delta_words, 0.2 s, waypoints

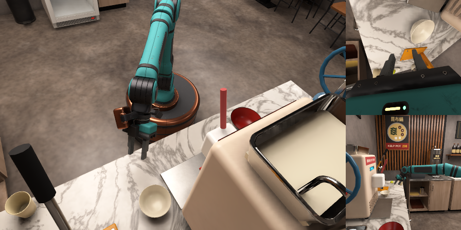R -54 708 382, -5 82 -57, 85 -27 -46, 46. Camera 871, 8 78 62, 99 -10 0

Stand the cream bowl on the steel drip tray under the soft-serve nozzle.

R right 22 down 35 near 37 tipnear 4 cw 1 tipright 2
